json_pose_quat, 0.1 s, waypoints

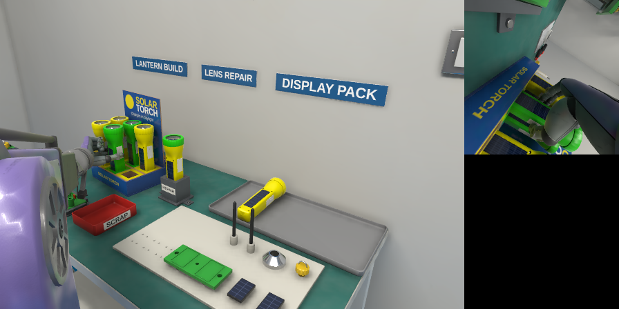R 558 705 104, 99 2 -16, -2 100 1, 40, tips 15 18 122, 24 73 123, 6 73 123, -7 29 64, -17 31 56. Base. Camera 83 -202 490, 70 61 -37, 67 -75 2
{"arm": {"position": [0.558, 0.705, 0.104], "rotation": [0.648, -0.002, 0.761, 0.010], "gripper": 0.040, "thumb": [0.015, 0.018, 0.122], "index": [0.024, 0.073, 0.123], "middle": [0.006, 0.073, 0.123], "ring": [-0.007, 0.029, 0.064], "little": [-0.017, 0.031, 0.056]}, "base": [0.000, 0.000, 0.000]}

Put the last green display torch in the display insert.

{"arm": {"position": [0.558, 0.706, 0.104], "rotation": [0.651, -0.002, 0.759, 0.006], "gripper": 0.045, "thumb": [0.015, 0.015, 0.122], "index": [0.024, 0.077, 0.123], "middle": [0.006, 0.077, 0.123], "ring": [-0.008, 0.029, 0.065], "little": [-0.016, 0.031, 0.058]}}
